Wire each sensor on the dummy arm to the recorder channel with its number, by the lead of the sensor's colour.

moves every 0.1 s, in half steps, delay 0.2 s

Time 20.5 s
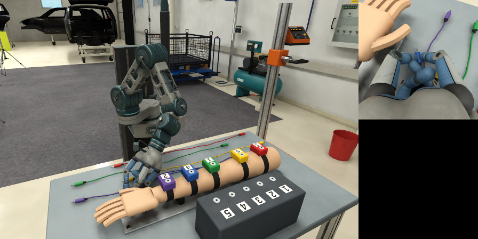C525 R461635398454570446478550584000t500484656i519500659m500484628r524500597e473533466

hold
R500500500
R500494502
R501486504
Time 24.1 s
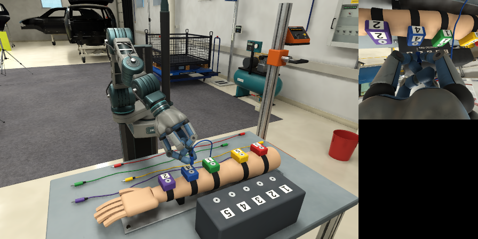C525 R510594389555570455579439502000t500484658i519500659m500485629r524500598e442520476

hold
hold
hold
hold
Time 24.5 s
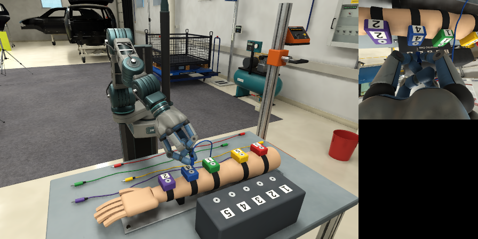C525 R510595389555570455579439502000t500484658i519500659m500485629r524500598e442520476

hold
R500502500497500503500
R502506500495500505500
R504508501493500508500
R502508502493500508500
R502508502493500508500
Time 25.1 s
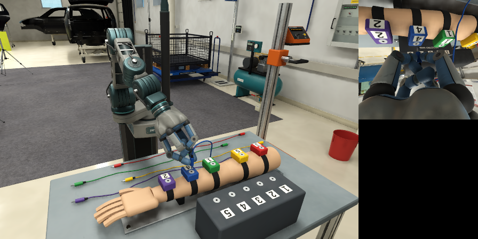C525 R510595389554570453581441503000t500484658i519500659m500485629r524500598e443520476

R500508500495500505500
R500508500497500503500
R500508500
R500508500
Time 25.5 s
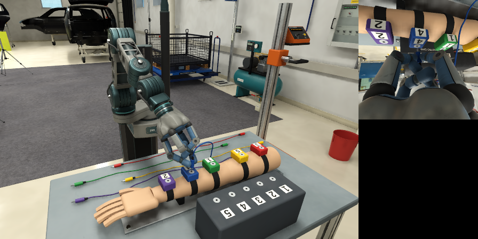C525 R510597389551571450583445506000t500484658i519500659m500485629r524500598e444520477

R500508500
R500508500
R500506498
R500506498
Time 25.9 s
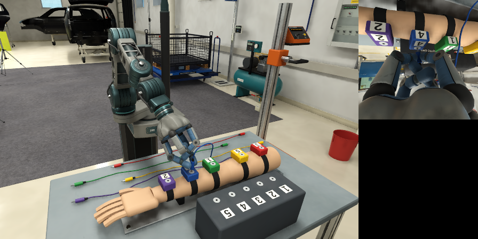C525 R510599389550570450583445506000t500484658i519500659m500485629r524500598e444520476

hold
hold
R500506500500508500500
R498508502500512500500
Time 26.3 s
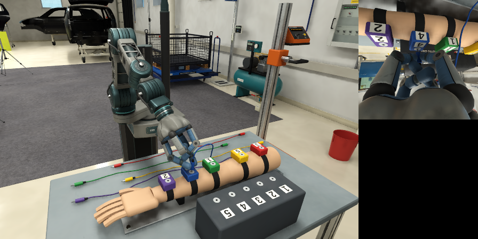C525 R510599389551570450583445506000t500484658i519500659m500485629r524500598e444520476

R500508500500496502500
R503508495500480502500
R501508496502488500500
R500504500500504500500
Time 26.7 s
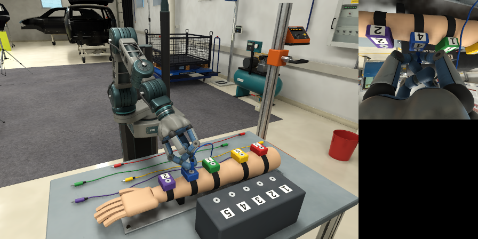C525 R510599389550570450583445506000t500484658i519500659m500485629r524500598e444520475

R500504502500508500500
hold
hold
hold
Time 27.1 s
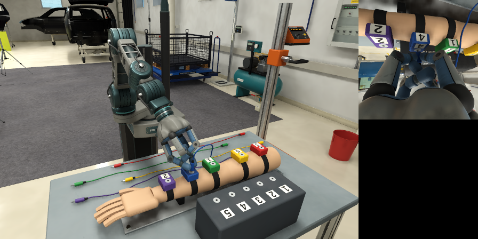C525 R510600389550570450583445506000t500484658i518500659m500485629r524500598e445520476

Rt500489500i506500500
Rt500489498i508500500
Rt500490497i507500499
Rt500492499i506500500
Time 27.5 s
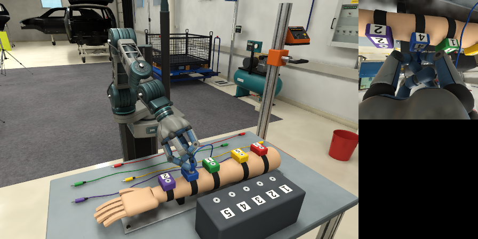C525 R510600389550570450583445506000t500481657i520500658m500484628r524500598e445520476

Rt500499501i501500500
Rt500502503i499500500
Rt500504502
hold
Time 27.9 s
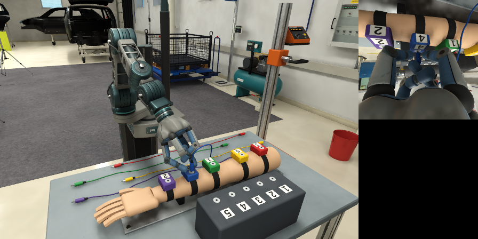C525 R510600389550571450583445506000t500472656i526500658m500484629r524500598e445520476

hold
hold
R502490498498500502500
R503482497495500505500
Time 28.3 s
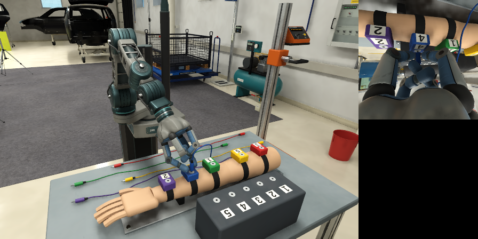C525 R510600389550571450583445506000t500476658i525500658m500484629r524500598e445520476

R506478499493500508500
R506480499493500508500
R504484499
R502490500497502503500
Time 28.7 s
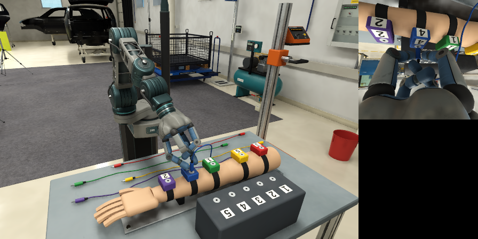C525 R511596389547571447586449508000t500476658i525500658m500484629r524500598e445519478

R502494500
hold
hold
hold
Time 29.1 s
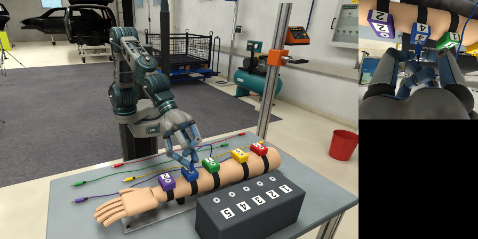C525 R511595388546571446586450508000t500476658i524500658m500484629r524500598e446519478

R500500500t500513500i493500501
hold
Rt500514499i492500500
Rt500509498i489500498
Rt500513495i488500496
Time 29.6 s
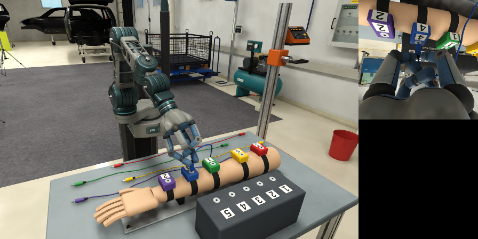C525 R511595388546571446586450508000t500483659i520500659m500485630r524500598e446519478

Rt500515493i489500496
Rt500521489i490500496
Rt500526485
Rt500527483
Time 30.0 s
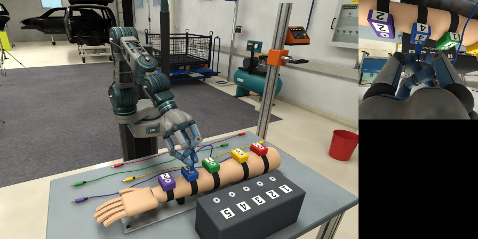C525 R511595388546571446586450508000t500486660i515500659m500486631r524500598e446519478

Rt500528482
hold
hold
R500504500
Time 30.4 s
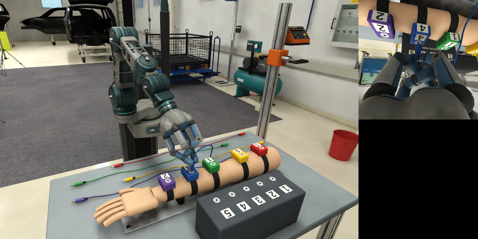C525 R511595389546571446586450508000t500487659i516500659m500487630r524500598e446519478

R498508500
R498514500
R498522500t500506497
R498530500t500510496
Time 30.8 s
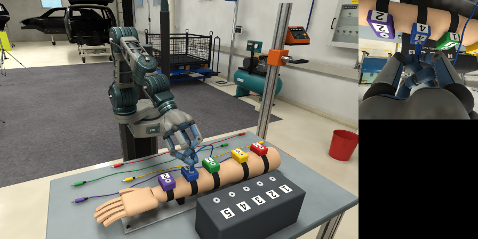C525 R511595389546570445586450508000t500488658i516500659m500488630r524500598e446519478

R498536502t500514493
R498538502t500519491
R500538500t500523487
R500542500t500525485
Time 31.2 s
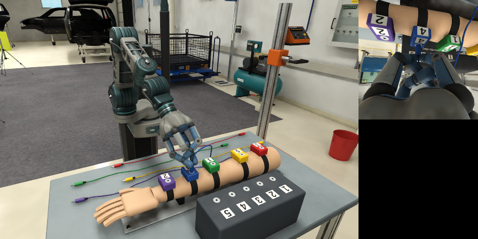C525 R511597389547569445586449509000t500487659i515500659m500487630r524500598e446519478

R500546500
R500548500
hold
Rt500504498
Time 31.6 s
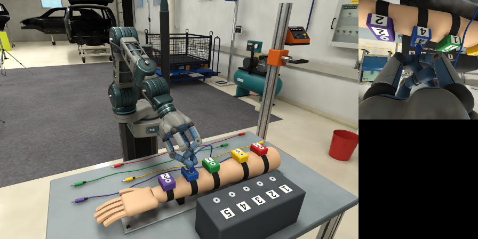C525 R511597389547568444585449510000t500489658i514500658m500488630r524500598e446519478

Rt500507497
R502536500t500510496
R502522500t500513495
R502510500t500516493
R502500500t500521490
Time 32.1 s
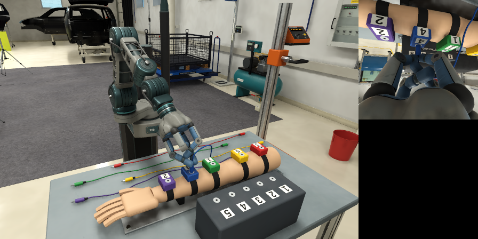C525 R511597389547569444586449509000t500488658i515500658m500488630r524500598e446519478

R502494500
R502490500
Rt500508494
Rt500509492
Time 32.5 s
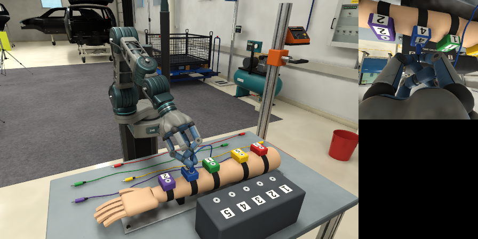C525 R511596389546571446586450508000t500488660i516500660m500488632r524500598e446519478

Rt500508494
Rt500513492
Rt500519490
Rt500520490
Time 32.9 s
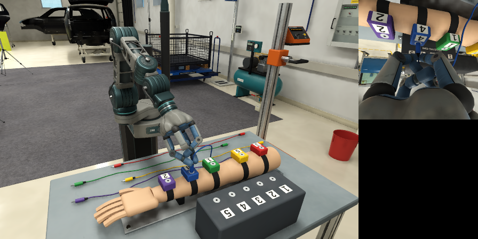C525 R511595389546570446586450508000t500487658i514500659m500487630r524500598e446519478

Rt500511496
R498496502t500507497
Rt500506498
R498498500
R498500500t500508497
Rt500514493
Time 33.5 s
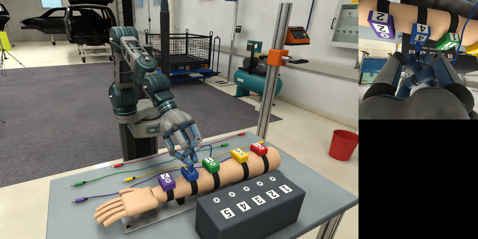C525 R511595389546570446586450508000t500485660i513500659m500486630r524500598e446519479

Rt500520489
Rt500490498i507500500
hold
Rt500487500i507500500
Rt500489501i507500499
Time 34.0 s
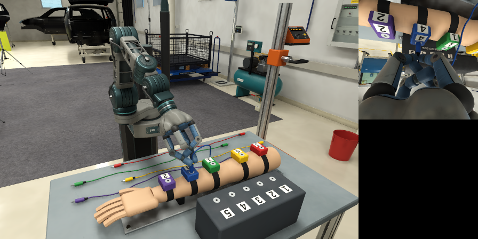C525 R511595389546570446586450508000t500480658i517500658m500484629r524500598e445519479

Rt500494500i507500499
Ri508500499
Rt500500499i506500500
hold
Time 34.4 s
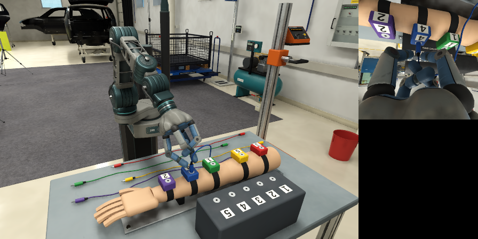C525 R511595389546570446586450508000t500470658i523500658m500484629r524500598e445519479

Rt500501500
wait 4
R502500500
hold
hold
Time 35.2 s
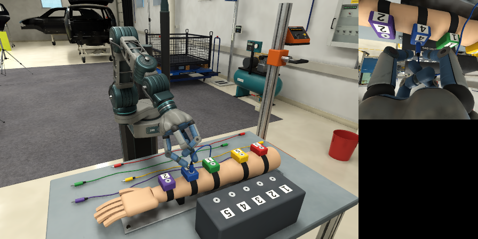C525 R511595389546571446586450508000t500471658i528500658m500484629r524500598e446519479

hold
R493492506
R484484514500498502500
R468476521501496506500
R454474524503492512500
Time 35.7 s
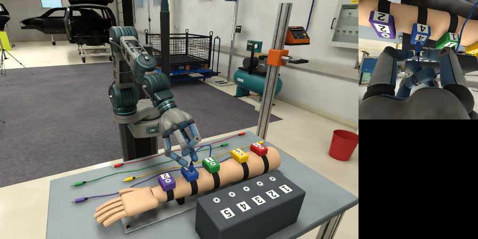C525 R510594390546571446586450508000t500471658i528500658m500484629r524500598e444518480

R443478520505484523500
R436484516509478535500
R428492509511474543500
R418500507510472547500e492504491
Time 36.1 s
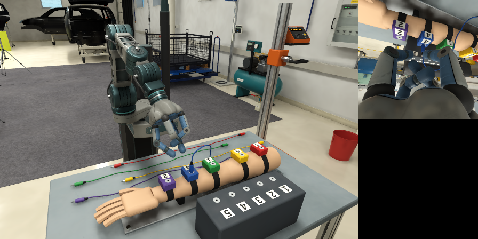C525 R498589395539579453592464516000t500471658i528500658m500484629r524500598e439517485

R409508505510470549500
R404514502510470549500
R403522498510470549500
R401530495510472549500
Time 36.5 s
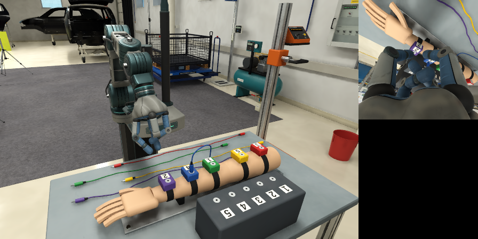C525 R479591396519592465594494534000t500471658i528500658m500484629r524500598e438517484

R400536493511472551500
R402540490511472551500
R406546490511470551500
R407550487511470551500
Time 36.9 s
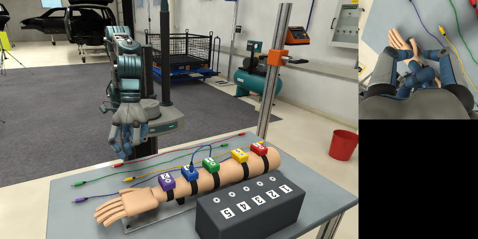C525 R458598395493596474582521553000t500471658i528500658m500484629r524500598e441519478

R413554486509470551500
R421558486509472551500
R429560484509472549500
R439560484509470549500
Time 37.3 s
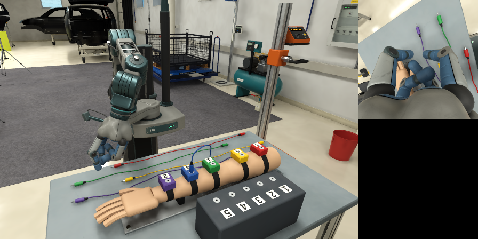C525 R438610393462590476554542573000t500471658i528500658m500484629r524500598e447522470

R454554485508472545500
R467548489507476541500
R479544488505480534500
R485540489503486526500
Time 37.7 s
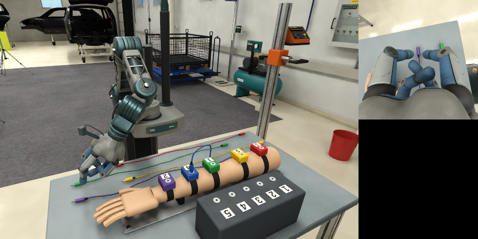C525 R429619390444578473529549582000t500471658i528500658m500484629r524500598e454528460

R492534491501490516500
R499526494502494510500e511524485
R500516498
R500510498
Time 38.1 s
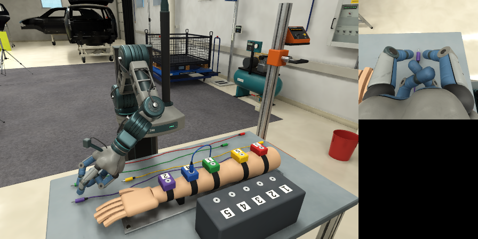C525 R426626388436571470516549585000t500471658i528500658m500484629r524500598e459534455

hold
hold
hold
hold
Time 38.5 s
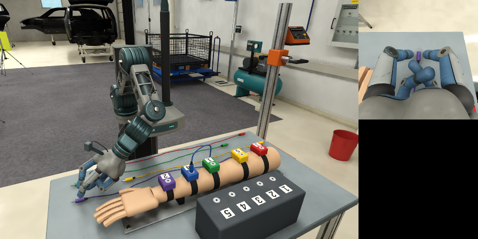C525 R426627388436571471515549586000t500471658i528500658m500484629r524500598e459535454

hold
R495510497
R491520496
R489528496498502500500
R491532498
R495528497
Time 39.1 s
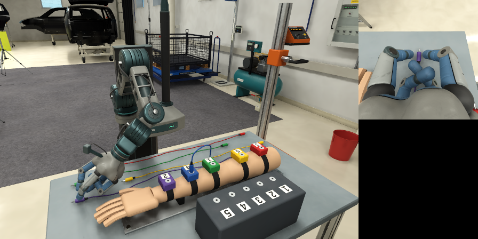C525 R425631387436571471516550585000t500471658i528500658m500484629r524500598e459537452

R498522498
R500514500
R500508500
R500504500
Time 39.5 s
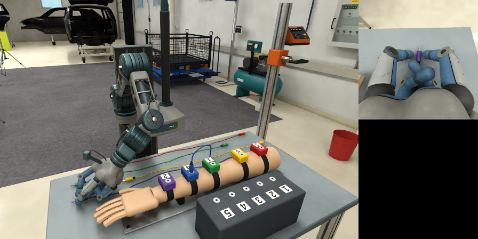C525 R424636387436571470516550585000t500471658i528500658m500484629r524500598e460540450

hold
hold
Rt500511500i493500501m500499500
Rt500513500m500497497
Ri493500501m500496495
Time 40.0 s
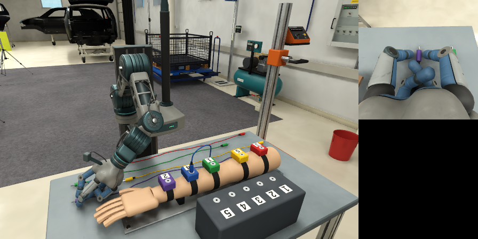C525 R424636387436571470516550585000t500473658i527500658m500484629r524500598e460540450

Rt500512498i492500499m500498496
R500504502t500515495m500499498
Rt500518493i491500498
Rt500520490i488500496m500499499
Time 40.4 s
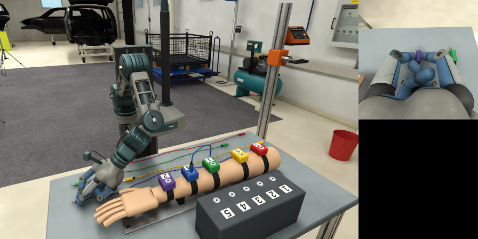C525 R424636386435570470516551584000t500481660i520500659m500483628r524500597e460540450

Rt500520488i486500495
Rt500520487i484500493
R500508502504500499500t500518488i483500492
Rt500518488
